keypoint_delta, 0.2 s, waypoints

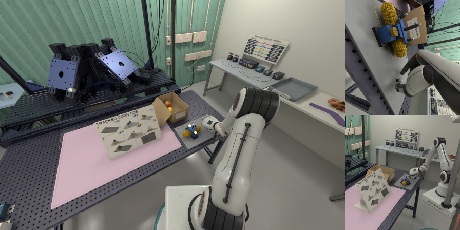R 335 810 647, 41 83 37, -68 1 74, 20, tips 21 38 177, 22 96 178, 9 62 105, -14 58 92, -30 56 83. Base. Camera 848, 0 70 71, 100 0 0

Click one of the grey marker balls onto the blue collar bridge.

R528488507464520501440522484t500500500i499499500m500500500r500499502l500499502 B500500500
